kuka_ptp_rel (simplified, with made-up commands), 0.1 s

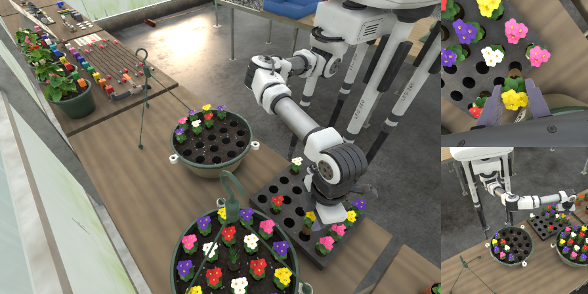R joints -12 104 -93 77 -75 91 -76, 615 466 990, -1 0 -100, 26 97 0, 33. Torso joints 633. Base. Camera 910 635 1557, -23 -64 -73, -92 39 -5

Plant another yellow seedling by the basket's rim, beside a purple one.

PTP_REL {A1 0.92, A2 1.50, A3 1.28, A4 -0.70, A5 1.08, A6 1.77, A7 -1.11}
GRIP(31.5)
